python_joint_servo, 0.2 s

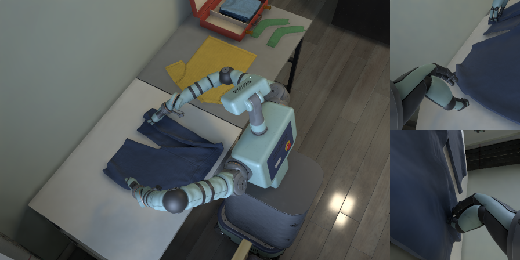R joints 84 31 -74 74 59 -32 -3, 670 40 152, 58 0 -81, 19 97 14, 0, tips 15 35 102, 19 47 104, 4 47 104. L joints -19 133 -9 113 104 18 5, 503 413 214, 25 -6 -97, -93 25 -25, 43, tips 13 -11 104, 18 -67 105, 3 -68 105. Torso joints 159. Base. Camera -220 842 1955, 31 -41 -86, -85 -53 -6
right.servo_j([1.460, 0.548, -1.294, 1.291, 1.030, -0.561, -0.059])
right.gripper.move(0.000)
right.move_thumb(0.015, 0.035, 0.102)
right.move_index(0.019, 0.047, 0.104)
right.move_middle(0.004, 0.047, 0.104)
left.servo_j([-0.328, 2.316, -0.159, 1.976, 1.815, 0.310, 0.088])
left.gripper.move(0.043)
left.move_thumb(0.013, -0.011, 0.104)
left.move_index(0.018, -0.067, 0.105)
left.move_middle(0.003, -0.068, 0.105)
torso.move(0.159)
base.move(0.000, 0.000, 0.000)

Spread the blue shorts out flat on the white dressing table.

right.servo_j([1.476, 0.575, -1.291, 1.322, 1.055, -0.581, -0.054])
right.move_thumb(0.017, 0.060, 0.089)
right.move_index(0.016, 0.027, 0.094)
right.move_middle(0.004, 0.038, 0.100)
left.servo_j([-0.327, 2.317, -0.160, 1.977, 1.816, 0.310, 0.088])
left.gripper.move(0.044)
left.move_middle(0.003, -0.067, 0.105)
